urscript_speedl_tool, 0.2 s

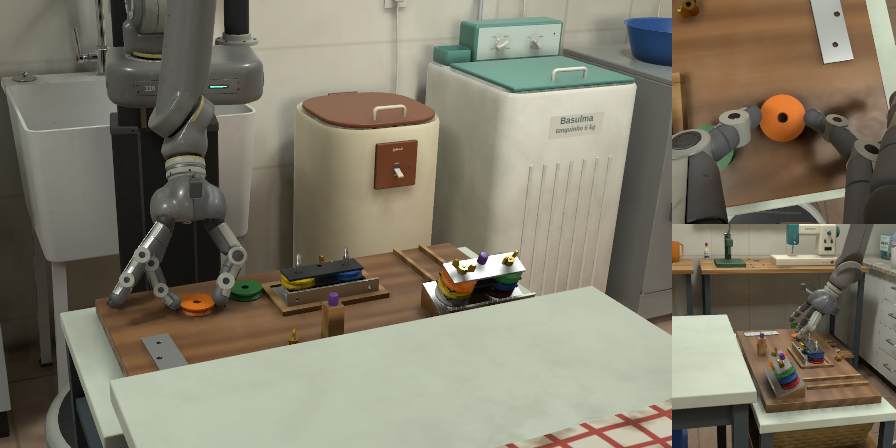R -191 591 1191, 13 82 -55, -97 -1 -24, 44, tips 0 -36 176, 30 111 168, 0 32 178, -30 115 165. Camera 1439, 1 37 93, 100 -3 0

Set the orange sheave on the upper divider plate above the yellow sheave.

speedl(in_tool([0.041, -0.043, -0.070, 0.00, 0.00, 0.00]), a=5)
rq_move(205)
set_thumb([0.000, 0.000, 0.000])
set_index([0.000, -0.012, 0.008])
set_middle([0.000, 0.000, 0.000])
set_ring([0.000, -0.007, 0.005])
